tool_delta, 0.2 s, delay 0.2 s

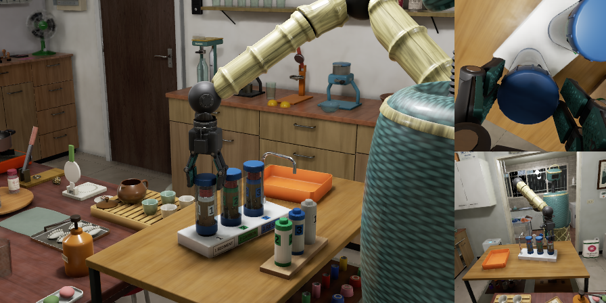R -62 531 1453, 0 100 0, 96 0 -28, 70. Base. Camera 1616, 0 29 96, 100 1 0

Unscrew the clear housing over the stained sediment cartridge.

R501500500500500504460 B500500500
